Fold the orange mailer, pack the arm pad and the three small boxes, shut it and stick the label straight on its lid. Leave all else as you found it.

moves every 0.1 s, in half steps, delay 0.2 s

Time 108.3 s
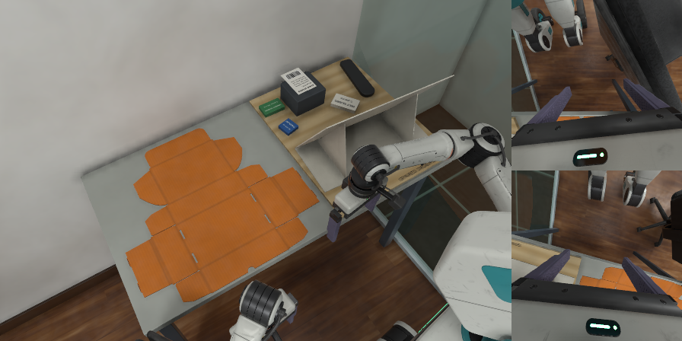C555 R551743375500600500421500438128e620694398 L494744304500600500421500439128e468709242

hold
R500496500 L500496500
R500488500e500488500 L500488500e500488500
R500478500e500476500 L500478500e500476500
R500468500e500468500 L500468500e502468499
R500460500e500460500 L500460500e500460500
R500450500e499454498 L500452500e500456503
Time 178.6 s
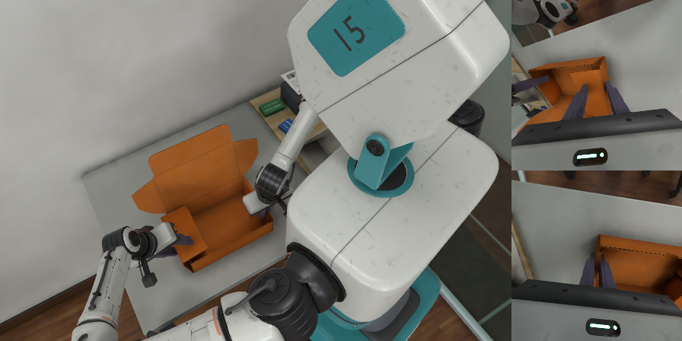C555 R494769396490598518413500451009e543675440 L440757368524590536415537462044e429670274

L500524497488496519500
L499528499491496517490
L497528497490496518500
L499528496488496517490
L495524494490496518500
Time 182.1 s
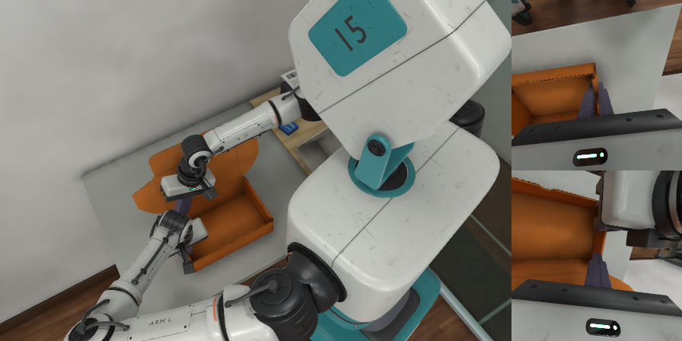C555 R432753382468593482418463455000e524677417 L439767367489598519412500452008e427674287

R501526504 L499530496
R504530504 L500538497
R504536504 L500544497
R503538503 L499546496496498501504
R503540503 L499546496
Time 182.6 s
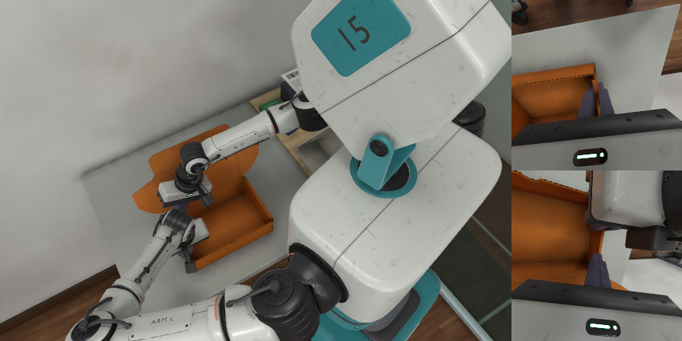C555 R432757382466592481419461455000e525679417 L439768367487597518413497451010e427675288

L500542494
R504540504
hold
hold
hold
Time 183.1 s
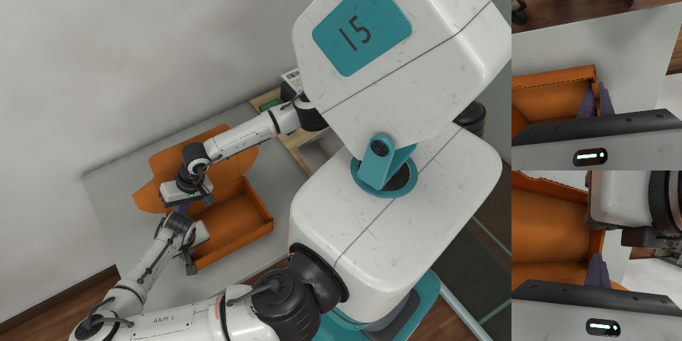C555 R432757382465592481420460456000e525680418 L439771367487597518413498451010e428676288

hold
R500520503 L500512494496500501514
R499500501 L500502494496500501522
R503482503 L503496494496500498500
R513468507501500499514 L502482496499500496500
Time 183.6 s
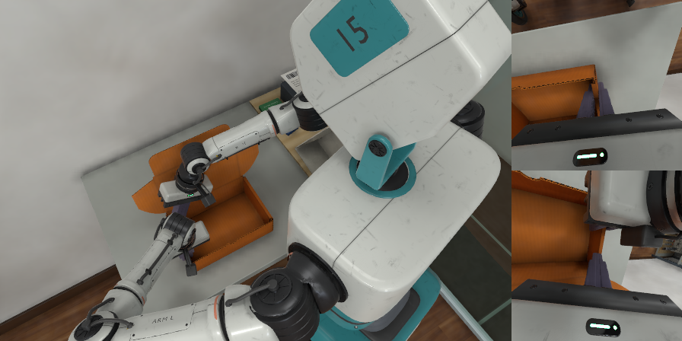C555 R432757382467592481419462455000e524679417 L439771367488597519413498452009e428676288

R552462514503498497508 L496442498500500497500e493466487
R590464525506496495513 L492408497499502499500
R612472532504496493500 L475400494496516501500
R619480533503496492505 L458410490493530501500
R621484532505494490500 L442428488490544498500
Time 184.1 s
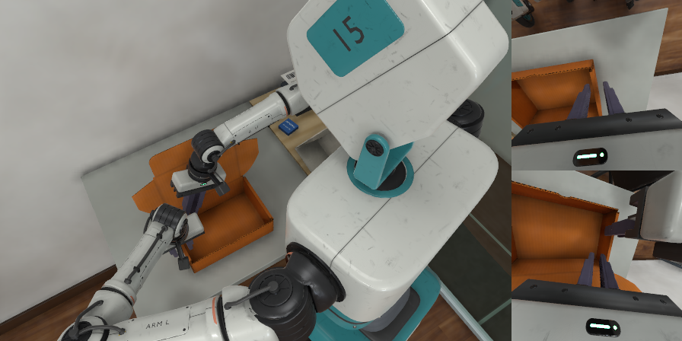C555 R449748388469594484419466453007e535672434 L437754366490598518410499456032e426667283

R621484532505494490507 L431444485487554498500
R621482532505494490500 L425450485487558501500
R621480532505494490507 L425450485487560501503
R616478533505496490500 L425450485487560501500
R612478537506496489508 L425450485487558501500e494474522
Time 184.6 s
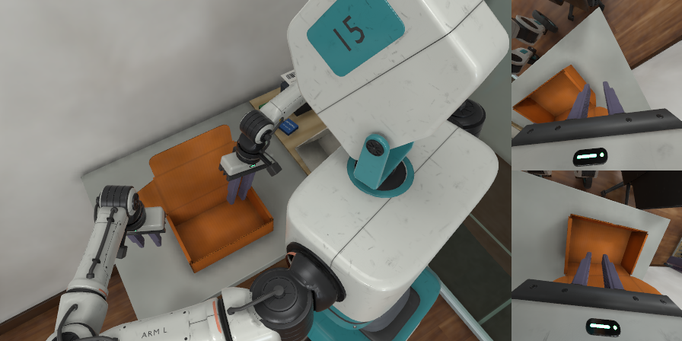C555 R482742397476596487419473447033e557666450 L418737362498599510400498505032e426659280

R602482553506494489500 L424450484487558501500
R588488573506494489507 L428454485489556502503
R565500595506494489500 L458472490493534501496
R543510613506494489506e568482508 L486492497
R526514621505494490500 L497502500499502501500
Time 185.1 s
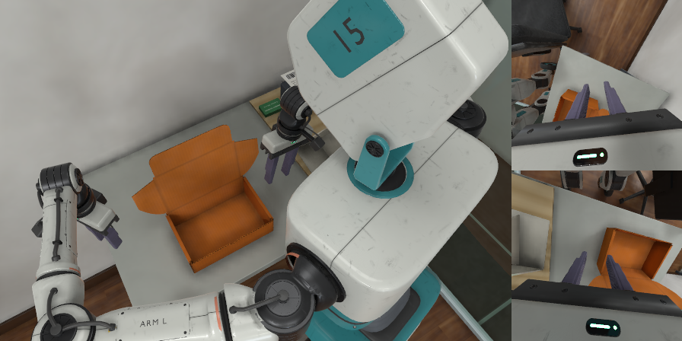C555 R507738414484598492420483442048e581660457 L400724358501600501414501551036e425654286

R516516622505494490507 L500504500500500503505
R517522624505496490500
R519522625506496492507 L500500500500500500500
R520522627507494493500 L500500500
R519524628507494493506
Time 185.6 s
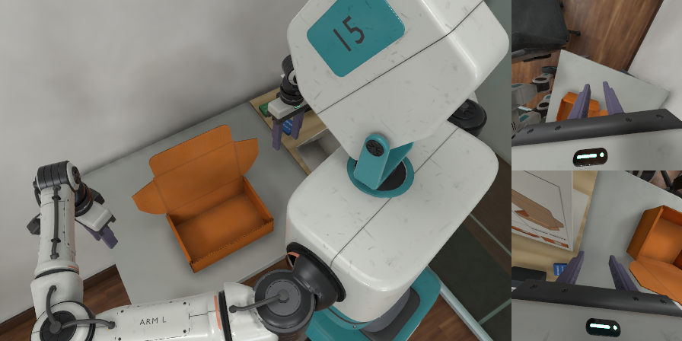C555 R512743449493600495422491438068e590659458 L400724358500600500414500552031e425654286

R517524626507496493500
R513526619507496493500
R509552588506496495500
R504574551e466528496
R502552523
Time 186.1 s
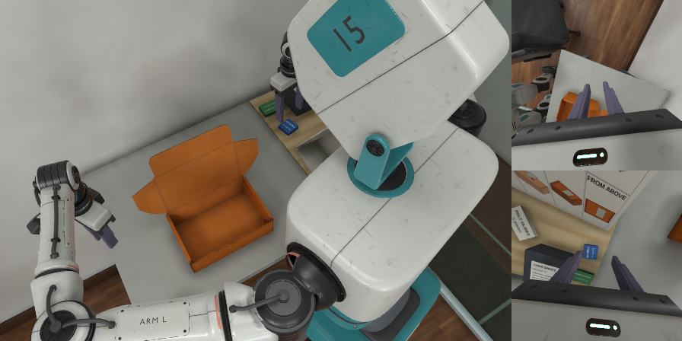C555 R517751480500600499425499434074e585663457 L400724358500600500414500552031e425654287

R500516506503500500505
R499502499
hold
R497500500501500501497
hold
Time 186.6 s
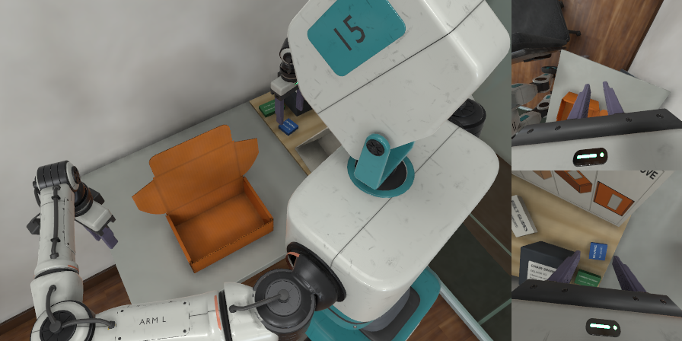C555 R517758483500600500425500434079e583666457 L400724358500600500414500552031e425654287

hold
hold
hold
hold
R499500501
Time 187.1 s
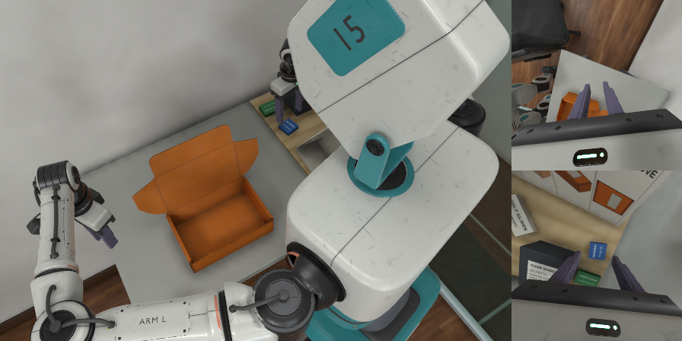C555 R517758483500600500425500434076e583666457 L400724358500600500414500552031e425654287

hold
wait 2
R500524497499498499500
R500546497
R500554497500498500500
R499552499
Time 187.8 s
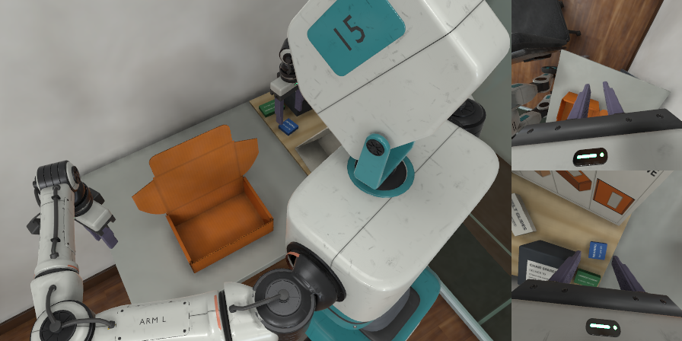C555 R517762483500600499426500433076e581668456 L400724358500600500414500552031e425654287

R499542499500498500500
R500530500
R500516500
hold
hold
